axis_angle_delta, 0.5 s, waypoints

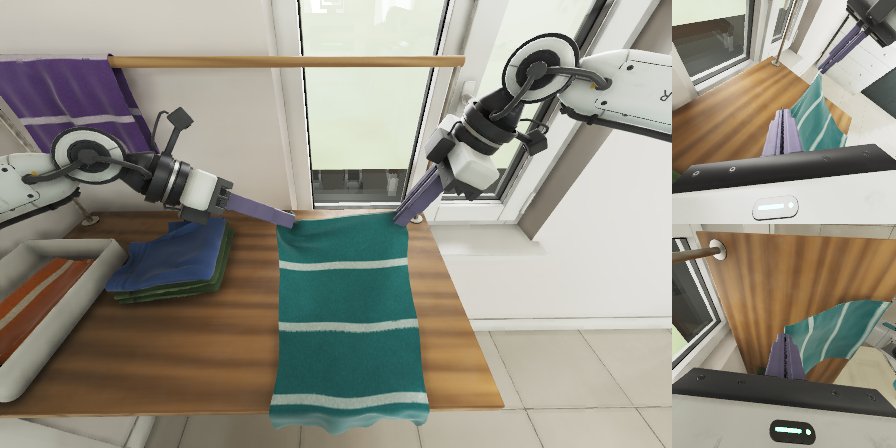R 502 -119 174, 13 39 -91, -99 9 -10, 2. L 497 91 170, 26 -75 -61, -68 -59 43, 2. Base. Head 0 42. Camera 154 0 469, 74 0 -67, 0 -100 0

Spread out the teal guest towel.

right position: 6.2 0.2 -5.4; rotation: -0.85 -0.50 -0.15 5.9; gripper: 0.0
left position: 6.0 -0.1 -5.3; rotation: 0.25 0.04 0.97 12.2; gripper: 0.0
base: 0.0 0.0 0.0
head: -0.1 0.0
